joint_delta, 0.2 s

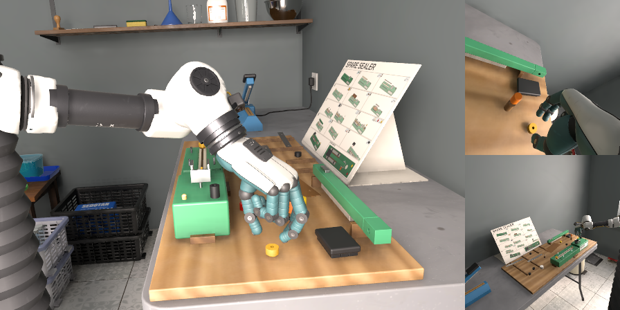R joints -3 43 80 9 -61 68, 378 -602 61, 0 0 -100, 46 -89 0, 29, tips 14 25 124, 24 69 126, 7 68 125, -10 41 66, -22 39 60. Torso joints 397. Base. Camera 29 -969 315, 59 76 -27, 78 -62 -5

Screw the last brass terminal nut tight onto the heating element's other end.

R500495493494507501500t500500500i500500500m500499500r500500500l500500500 B500500500
